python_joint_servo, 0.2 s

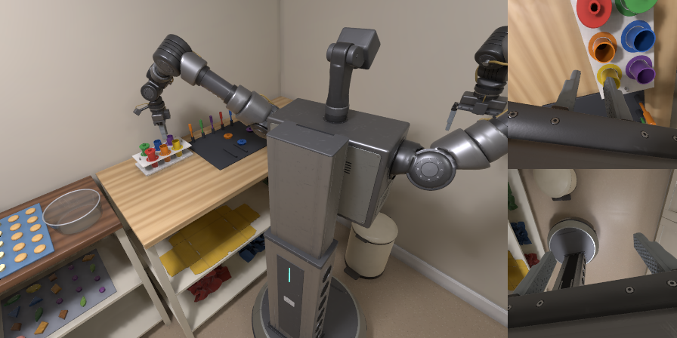R joints -31 140 54 118 -76 40 160, 427 -311 271, 0 0 -100, 0 -100 0, 110. L joints 33 142 -93 90 -43 41 17, -56 761 167, 0 0 -100, 63 78 0, 34. Torso joints 685. Base. Camera -635 -289 754, 60 54 -59, 63 -77 -7
right.servo_j([-0.544, 2.449, 0.945, 2.068, -1.318, 0.701, 2.789])
right.gripper.move(0.110)
left.servo_j([0.575, 2.471, -1.624, 1.577, -0.751, 0.709, 0.291])
left.gripper.move(0.034)
torso.move(0.685)
base.move(0.000, 0.000, 0.000)

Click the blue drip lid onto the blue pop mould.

right.servo_j([-0.545, 2.448, 0.944, 2.067, -1.318, 0.701, 2.787])
left.servo_j([0.572, 2.479, -1.502, 1.746, -0.775, 0.607, 0.445])
